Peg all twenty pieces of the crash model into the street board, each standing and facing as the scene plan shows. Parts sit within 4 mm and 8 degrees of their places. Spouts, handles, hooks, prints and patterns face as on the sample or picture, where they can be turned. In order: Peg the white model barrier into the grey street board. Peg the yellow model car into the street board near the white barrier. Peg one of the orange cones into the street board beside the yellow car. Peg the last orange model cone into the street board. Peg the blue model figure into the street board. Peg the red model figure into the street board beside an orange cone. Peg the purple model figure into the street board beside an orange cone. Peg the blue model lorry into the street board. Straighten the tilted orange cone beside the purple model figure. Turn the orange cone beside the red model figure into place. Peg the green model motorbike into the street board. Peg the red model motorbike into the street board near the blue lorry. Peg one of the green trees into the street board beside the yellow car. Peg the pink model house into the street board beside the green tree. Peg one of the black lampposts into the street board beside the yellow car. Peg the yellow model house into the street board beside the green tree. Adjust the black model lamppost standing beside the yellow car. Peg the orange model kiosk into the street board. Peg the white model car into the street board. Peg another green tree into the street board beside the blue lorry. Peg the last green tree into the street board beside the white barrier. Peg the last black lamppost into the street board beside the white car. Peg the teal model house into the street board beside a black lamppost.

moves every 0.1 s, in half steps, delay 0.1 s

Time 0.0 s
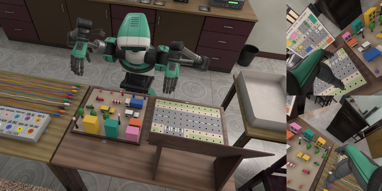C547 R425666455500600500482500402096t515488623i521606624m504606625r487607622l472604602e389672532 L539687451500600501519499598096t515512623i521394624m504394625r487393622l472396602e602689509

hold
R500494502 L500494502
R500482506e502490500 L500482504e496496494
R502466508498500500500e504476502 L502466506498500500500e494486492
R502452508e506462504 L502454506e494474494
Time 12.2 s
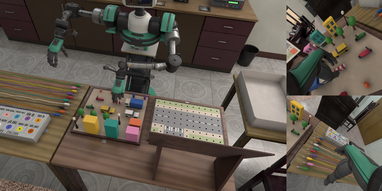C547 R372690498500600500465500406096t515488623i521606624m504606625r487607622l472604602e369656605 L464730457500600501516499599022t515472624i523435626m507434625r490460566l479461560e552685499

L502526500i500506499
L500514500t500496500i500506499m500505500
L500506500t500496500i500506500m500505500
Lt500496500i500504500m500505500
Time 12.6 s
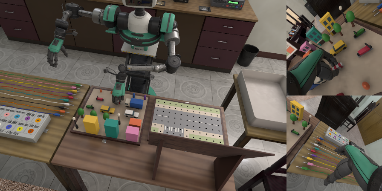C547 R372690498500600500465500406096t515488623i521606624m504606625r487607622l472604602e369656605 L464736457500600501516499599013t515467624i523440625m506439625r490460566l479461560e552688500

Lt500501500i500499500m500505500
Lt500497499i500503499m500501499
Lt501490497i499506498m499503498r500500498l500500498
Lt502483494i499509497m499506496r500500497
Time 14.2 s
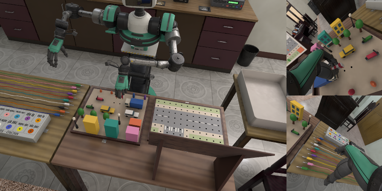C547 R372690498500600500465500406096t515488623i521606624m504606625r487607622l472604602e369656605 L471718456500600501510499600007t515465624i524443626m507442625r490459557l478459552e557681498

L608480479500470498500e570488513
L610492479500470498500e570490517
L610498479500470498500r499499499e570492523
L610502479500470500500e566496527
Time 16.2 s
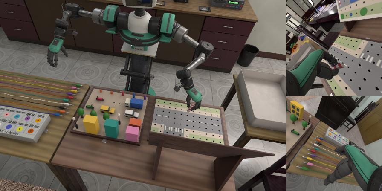C547 R372690498500600500465500406096t515488623i521606624m504606625r487607622l472604602e369656605 L583717435501600500417501556007t515465624i524443626m507442625r490457556l478458551e605672523

L608506479498470498500
L608508479500470500500
L608514479500470500500
L606520481500470498500e482498478
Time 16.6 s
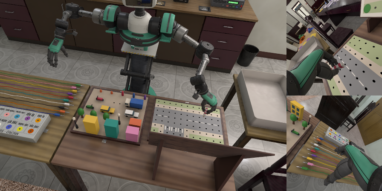C547 R372690498500600500465500406096t515488623i521606624m504606625r487607622l472604602e369656605 L605719430501600500407501537007t515465624i524443626m507442625r490457556l478458551e605672522

L590526483498474498500
L570530485498480498500
L544536491500488498500
L522534494500494498500
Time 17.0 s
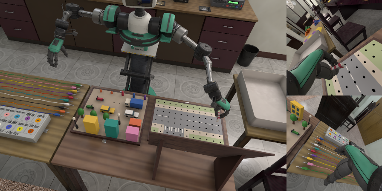C547 R372690498500600500465500406096t515488623i521606624m504606625r487607622l472604602e369656605 L625724427502600500402502519007t515465624i524443626m507442625r490457556l478458551e601673518

L508526498
L502514498
L500506500
hold
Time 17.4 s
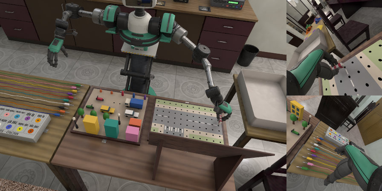C547 R372690498500600500465500407096t515488623i521606624m504606625r487607622l472604602e369656605 L628729426502600500401502517007t515465624i524443626m507442625r490457556l478458551e599675516

hold
hold
hold
L500502500500494500500
L502506500500490500500
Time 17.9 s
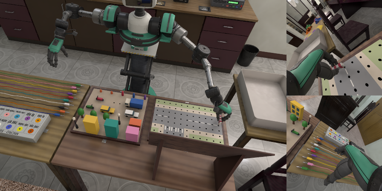C547 R372690498500600500465500406096t515488623i521606624m504606625r487607622l472604602e369656605 L628730426503600500401503516007t515465624i524443626m507442625r490457556l478458551e599675516

L500510500
L500510500
L500508500
L500508500
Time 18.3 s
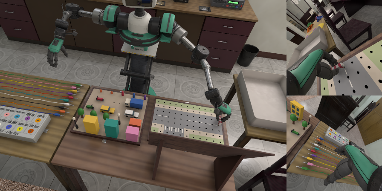C547 R372690498500600500465500406096t515488623i521606624m504606625r487607622l472604602e369656605 L628732426503600500401503512007t515465624i524443626m507442625r490457556l478458551e597676515

L500510502
L500512502
hold
hold
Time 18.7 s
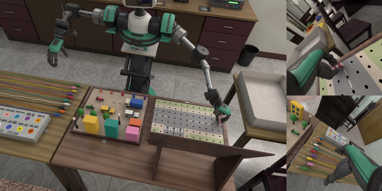C547 R372690498500600500465500406096t515488623i521606624m504606625r487607622l472604602e369656605 L628734426503600500401503512007t515465624i524444626m507442625r490457556l478458551e597676515

hold
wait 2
L502506498502500504500t503484494i498510496
L502512498506500506500
L500516498
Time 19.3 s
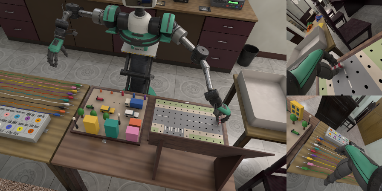C547 R372690498500600500465500406096t515488623i521606624m504606625r487607622l472604602e369656605 L628734426503600500401502512007t515465624i524444626m507442625r490457556l478458551e596676514

L500516500
hold
hold
hold
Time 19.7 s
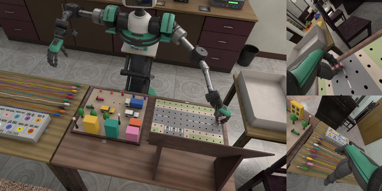C547 R372690498500600500465500406096t515488623i521606624m504606625r487607622l472604602e369656605 L628736426500600502401500512006t515465624i524444625m507443625r490457556l478458551e594677513

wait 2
L500506500t502492498i498505499m500504499
Lt499500500i500501500m500501500
L498504498t500501500i500499500m500499500
Lt500501500i500498500m500498500
Lt500502500i500498500m500497500
L500498500t500503500i500497500m500497500
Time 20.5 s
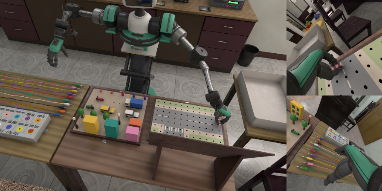C547 R372690498500600500465500406096t515488623i521606624m504606625r487607622l472604602e369656605 L628736426500600503401500512010t515467624i524442626m507441625r490457556l478458551e594677513

L498484502t500505500i500494499m500495500r500500503l500501503
L494470502500502500500t500503500r500501504
L476456504500506500500r500502507l501502506
L454450505500512500500t500502500i500497500m499498500l500501503
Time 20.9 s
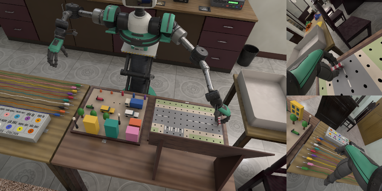C547 R372690498500600500465500406096t515488623i521606624m504606625r487607622l472604602e369656605 L627734426500600503401500513019t515471624i524437625m507436625r490458558l478459553e595676513

L428450505498520500500t500507500i500493500m499493500r500500504l500500503
L406460507500526500500t500513500i499488500m500488500r500500502l500500502e524488520
L392472509500528500500m500489500r500500502e516490514
L388480509500528502500r500500502
